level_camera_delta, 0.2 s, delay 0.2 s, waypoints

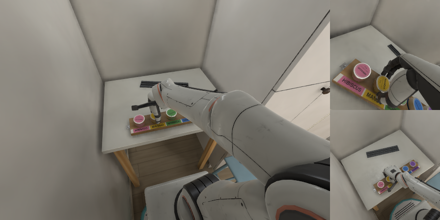R -47 567 472, 0 100 0, -25 0 97, 56, tips 21 27 177, 34 105 178, 9 104 178, -14 59 80, -31 59 72. Camera 622, 0 74 67, 100 0 0

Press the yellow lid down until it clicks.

R500495500500500500505t500497500i500503500m500503500r500499502l501498505
